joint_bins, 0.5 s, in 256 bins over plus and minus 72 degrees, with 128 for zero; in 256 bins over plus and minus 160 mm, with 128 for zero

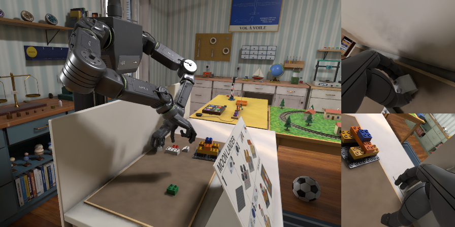R joints 56 55 -94 119 22 -50 64, 440 -150 150, 0 0 -100, 92 39 0, 56, tips 13 4 104, 20 74 105, 6 74 105, -9 34 55, -18 33 50. L joints 64 20 -125 93 101 -26 -68, 277 0 26, 0 0 -100, 56 83 0, 29, tips 13 -17 105, 20 -58 106, 5 -58 106, -8 -34 56, -18 -33 50. Torso joints 842. Base. Camera 643 -920 481, -30 91 -27, 95 32 3

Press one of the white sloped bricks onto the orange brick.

128 128 128 128 128 128 128 179 128 128 128 128 128 128 128 128 128 128 128 128 128 128 128 128 128 128 128 128 128 128 35 130 105 120 127 137 125 128 139 124 128 128 125 129 128 126 128 128 128 128
